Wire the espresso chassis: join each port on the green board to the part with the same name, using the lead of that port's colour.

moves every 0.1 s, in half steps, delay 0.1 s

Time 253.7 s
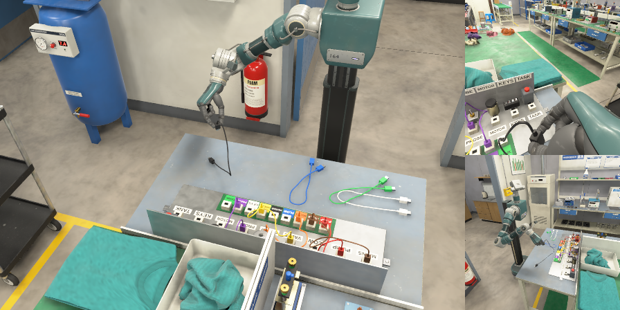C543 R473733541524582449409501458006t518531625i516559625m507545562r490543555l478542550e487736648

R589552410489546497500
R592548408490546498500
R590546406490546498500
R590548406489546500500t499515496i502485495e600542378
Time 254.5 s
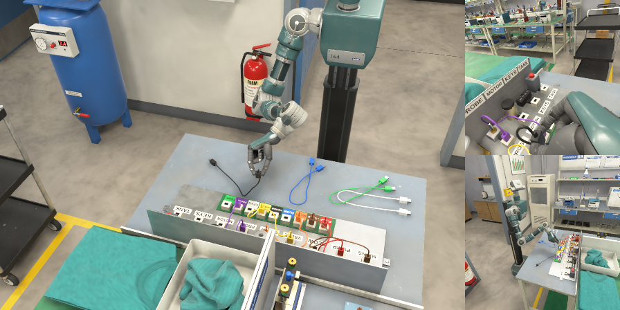C543 R507755502487574433402500519006t515532625i516559625m507545562r490543555l478542550e521758601

R548586443496518501500t502516495i503483494l500500501e561498457
R528580463499510501500t502520493i503480492m500500501e539498478
R511562482t502523492i504478490e517500492
R505544493t503526490i505475488
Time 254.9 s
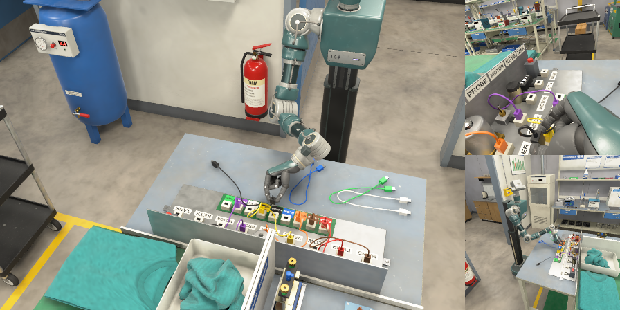C543 R517772490476571434406500534005t515532625i516559625m507545562r490543556l478542551e534758591

R501524499t502518494i503482493l501500500
Rt503515495i500486494m500500499
hold
Rt502517495i502486495
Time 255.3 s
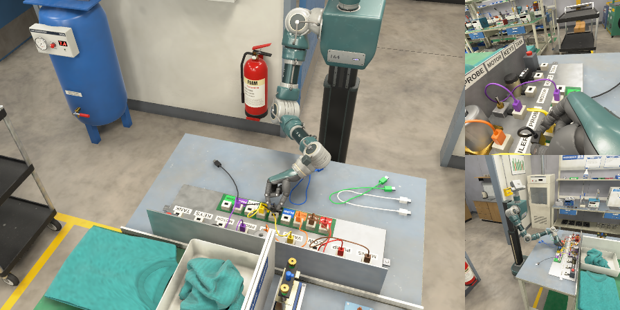C543 R518778488475571434406499534006t514531625i516558625m507545563r490543556l478542551e536758591

hold
hold
R501498501
R500498500
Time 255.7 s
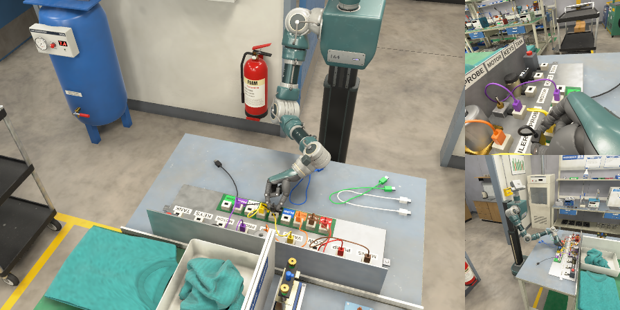C543 R517778488475571434406500534005t514532624i516559625m507545562r490543556l478542551e535758591

hold
R501498501
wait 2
R508500506499502499500
R514500509
